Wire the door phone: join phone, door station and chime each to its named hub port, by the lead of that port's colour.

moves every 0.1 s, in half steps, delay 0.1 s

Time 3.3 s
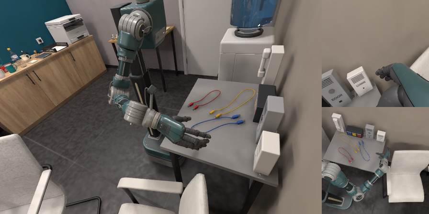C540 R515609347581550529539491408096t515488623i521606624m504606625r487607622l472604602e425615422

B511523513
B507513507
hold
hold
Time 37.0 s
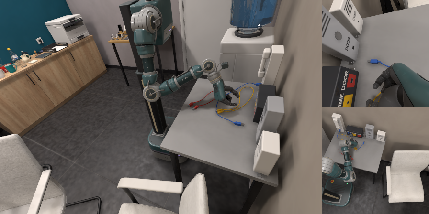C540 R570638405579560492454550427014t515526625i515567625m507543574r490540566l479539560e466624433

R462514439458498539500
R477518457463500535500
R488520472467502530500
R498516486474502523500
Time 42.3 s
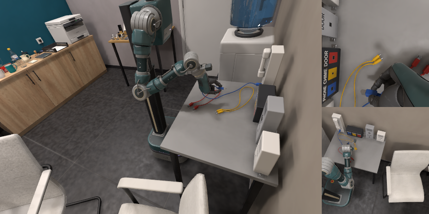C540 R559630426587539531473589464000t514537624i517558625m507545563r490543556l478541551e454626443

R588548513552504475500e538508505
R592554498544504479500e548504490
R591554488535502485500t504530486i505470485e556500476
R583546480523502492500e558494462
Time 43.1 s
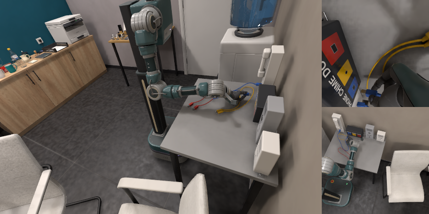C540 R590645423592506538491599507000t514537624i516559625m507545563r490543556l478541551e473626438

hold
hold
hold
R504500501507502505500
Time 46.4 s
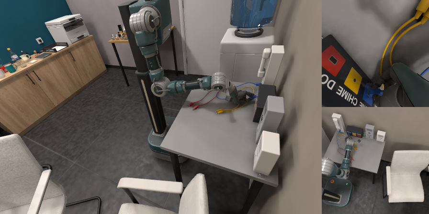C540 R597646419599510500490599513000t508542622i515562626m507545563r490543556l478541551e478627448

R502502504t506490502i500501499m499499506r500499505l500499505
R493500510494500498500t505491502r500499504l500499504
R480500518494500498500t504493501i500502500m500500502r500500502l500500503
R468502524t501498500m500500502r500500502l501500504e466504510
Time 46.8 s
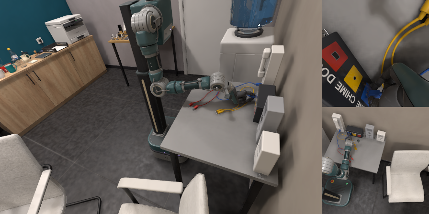C540 R597646420600508501492600503005t515532624i515562625m506543570r490541562l478540556e475628449

R468502524m500500502r500500502l501500504
R480502515498500499500t499501500m500500502l501500504
Rm500500502r500500502l500500502
Rm500500503r500499501l500500499
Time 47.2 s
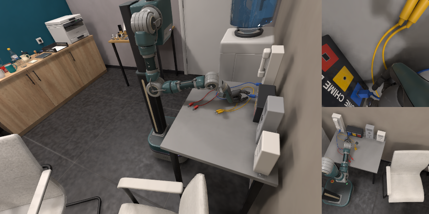C540 R591647424600508501492600501008t516530624i516563625m506543572r490541565l479539561e469629452

hold
Rt500502500i500498500m500501502
Rt499505500i500496500m500501501
Ri500496500
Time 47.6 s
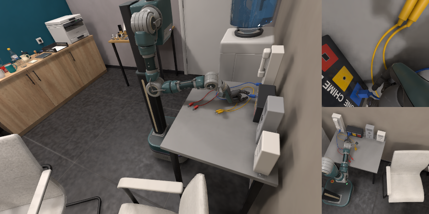C540 R591647424600508501492600501006t515532624i516562625m506543574r490540566l479539560e469629452

Rt500505500i501496500
Rt500504500i500496500
Rt500505500i500496500
Rt500505500i500498500
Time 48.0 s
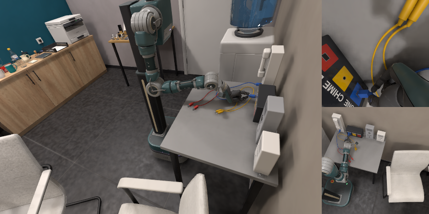C540 R591647424600508501492600501000t515537625i516557626m506543574r490540566l479539560e469629452

Rt501506500i500501500
Rt501508499
R503500500t501508499
R505500496t501506498i501494499m500501500l500500499
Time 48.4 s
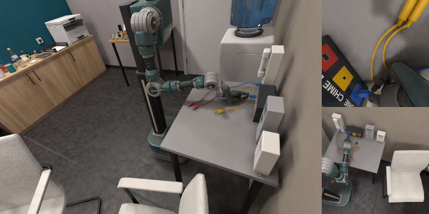C540 R591647424600507501493600501000t514540625i516559626m506543574r490540566l479539560e469629452

R509498494t502513494i502485495m500500498r500501498l500500498
R513496492t504522490i504476490m500500497r500500497l500500497
R517494490t505527488i506472487m500500497
R521490488i505473487m500500497r500500497l501501497
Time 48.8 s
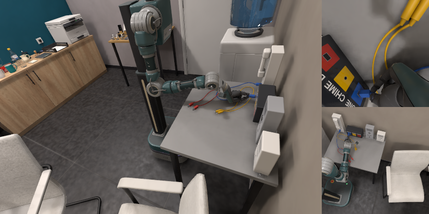C540 R592646423600508501492600501000t512542624i517556626m506543572r490540563l479539558e470629451

R524488487t507524489i504475488m500500497r500500497
R526486487t509524489m500500497l501501498
R532484486m500500497r500500497l500500498
R535482485m500500497l500500498
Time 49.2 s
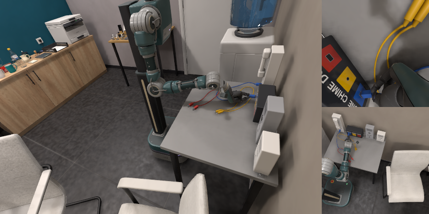C540 R592646422600510502490600502000t508544623i516556626m506544568r491540560l479540555e472628450

R535482485m500500497r499501497l500500498
Rm500500497l500501498
R530488492t509523490
Rm500501498r500501499l500501499
Rr500502499
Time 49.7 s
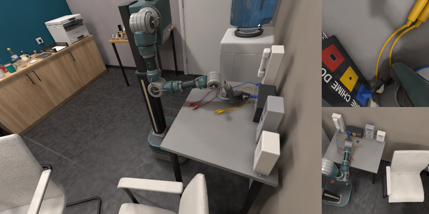C540 R593646421599510502490599502000t508545623i516557626m507544564r490541557l478541552e473628449

R530490489
R531492487
R532492486
R531494487
R519496497
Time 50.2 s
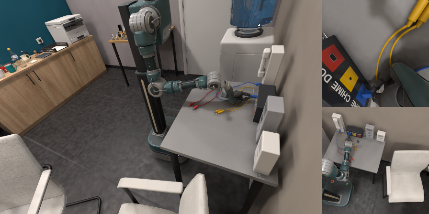C540 R593646421599510502490599502000t508544623i516556626m507545563r490543556l478542551e473628448

R507500505
R498504510
R492506514
R494504513
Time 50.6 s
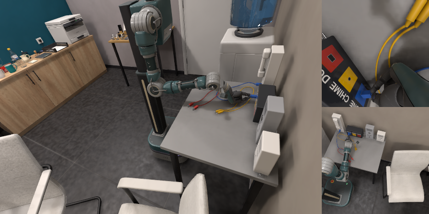C540 R592646421600508501492600501000t510543624i517555625m507545563r490543556l478542551e471628450

hold
hold
R500502507t507522490i503479490m500500501
Rt506508496i501492496m500498503r500499502l501498502
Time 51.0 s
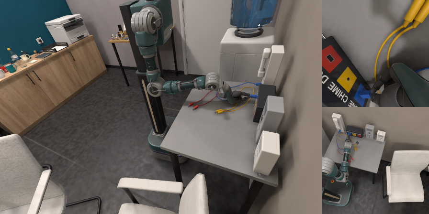C540 R592646422600507500493600501000t510542624i517554625m507545563r490543556l478542551e470629451

Rt504491500i498508500m500500507r500498507l501498506
Rt504485500i498514500m500499510r500498509l501498507
R489500502t503485500i497517501l500499505e485498490
R475496494t501491500i498509500r500499503
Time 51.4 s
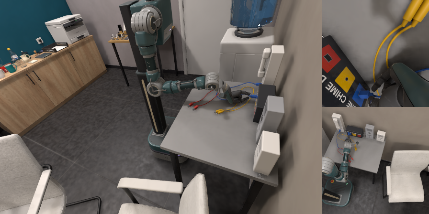C540 R592647422600507501492600501008t515531624i516563625m507543572r490540564l479539558e470629452

R458494487t500498500r500500502l500500501
R450492484499496502500
R461486482493480503500i500500501
R479482488487460505500
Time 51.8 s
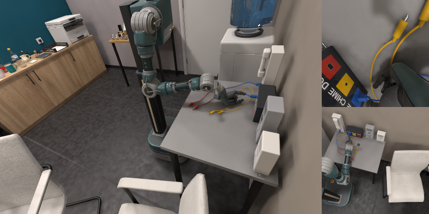C540 R583645420600508503492600500015t515526624i515569625m507543574r490540566l479539559e463628449

R489480488481448506500i500498500
R489482488478444507500t500502501i500496500
R488482486477442506500t500504501i501493500
R485484487477442506500t500505500
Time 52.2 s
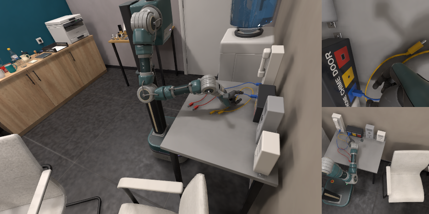C540 R580642417592516537490598483013t515527625i515566626m507543574r490540566l479539559e460622430

R484484484476442503500t500506500i501495500
R486488485476442503500t500505499i500495499r500500499
R486490485474442502500t501512496i502488496m500500498r500500497l500500498
R485490487476444500500t500501500i499500500m500501500r500500499l501500500
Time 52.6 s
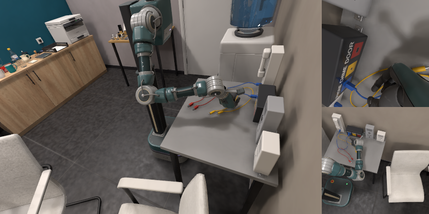C540 R577640415569527567498593464002t515534624i516558625m507543574r490540566l479539559e462614413

R486492488478454500500i499504501r500500501l500500501
R489494492483464500500
R492498497490478500500
hold
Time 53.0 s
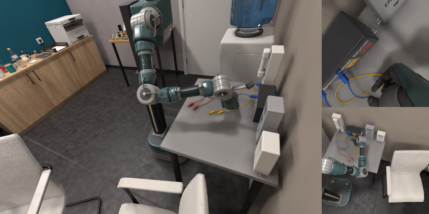C540 R573639413545538581511587453002t515535624i516559625m507544574r490540566l478539560e466608405

R499500502
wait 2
Rt499495501i499507502
Rt499481503i498522503
Rt500467501i498535500
